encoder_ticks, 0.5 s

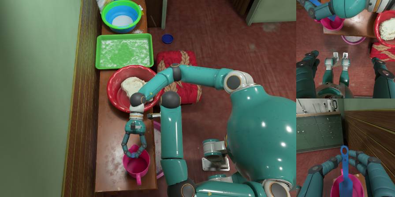R joints 80 50 -30 99 -76 50 -128, 581 19 326, 14 93 -33, 99 -15 -1, 12, tips 0 -16 145, 12 13 146, -12 13 147. L joints 140 32 -71 92 -73 97 3, 431 -87 370, 0 0 -100, 0 -100 0, 126, tips 0 75 145, 12 -74 147, -12 -74 147. Torso joints 255. Camera 530 312 1382, -2 -47 -88, -100 5 0
2962,2622,1707,3180,1179,2622,595,12,0,-16,145,12,13,146,-12,13,147,3639,2406,1240,3096,1212,3156,2086,126,0,75,145,12,-74,147,-12,-74,147,255

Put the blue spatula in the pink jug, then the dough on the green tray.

2906,2565,1683,3121,1164,2595,493,0,0,-6,141,12,8,144,-12,3,143,3639,2407,1241,3097,1212,3156,2086,126,0,75,145,12,-74,147,-12,-74,147,255
